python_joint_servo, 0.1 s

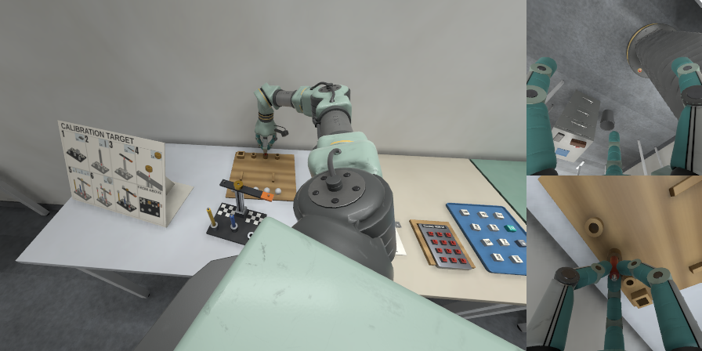R joints 63 74 -80 60 -113 87 82, 409 -658 64, -1 1 -100, 54 84 0, 7, tips 0 -12 146, 11 6 146, -8 5 146. L joints 123 56 -86 117 -111 138 -76, 360 273 430, 0 0 -100, 0 -100 0, 142, tips 0 82 147, 71 -41 147, -71 -41 147. Torso joints 414. Base. Head -59 48. Camera 66 -69 647, 34 -57 -75, -86 -52 0
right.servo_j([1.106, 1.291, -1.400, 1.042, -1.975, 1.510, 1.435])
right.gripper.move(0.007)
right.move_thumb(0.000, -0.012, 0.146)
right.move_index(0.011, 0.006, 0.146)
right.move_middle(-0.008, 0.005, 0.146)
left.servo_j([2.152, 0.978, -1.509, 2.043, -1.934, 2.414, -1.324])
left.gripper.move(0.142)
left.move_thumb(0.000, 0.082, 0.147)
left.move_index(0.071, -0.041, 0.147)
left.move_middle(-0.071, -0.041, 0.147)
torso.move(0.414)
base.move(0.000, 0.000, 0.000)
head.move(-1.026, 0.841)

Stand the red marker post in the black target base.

right.servo_j([1.152, 1.316, -1.401, 1.080, -2.009, 1.567, 1.431])
right.gripper.move(0.000)
right.move_thumb(0.000, -0.002, 0.141)
right.move_index(-0.002, -0.001, 0.139)
right.move_middle(0.005, -0.002, 0.138)
left.servo_j([2.152, 0.979, -1.509, 2.044, -1.934, 2.415, -1.325])
